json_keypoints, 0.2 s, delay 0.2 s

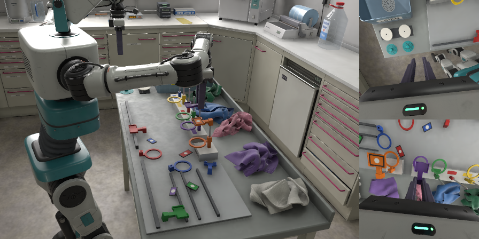R 516 -206 165, 2 -1 -100, 31 95 0, 15. L 400 329 255, 0 0 -100, -31 -95 0, 24. Base. Camera -183 -1126 738, 48 73 -49, 85 -53 3
{"right": {"points": [513.2, -205.3, 285.4, 510.2, -222.9, 165.4, 521.2, -189.3, 165.4]}, "left": {"points": [399.4, 329.2, 374.9, 392.8, 308.4, 254.8, 406.5, 350.4, 254.9]}, "base": [0.0, 0.0, 0.000]}

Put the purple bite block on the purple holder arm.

{"right": {"points": [512.3, -205.3, 281.4, 506.9, -230.0, 161.4, 522.6, -182.1, 161.4]}, "base": [0.1, 0.0, 0.000]}
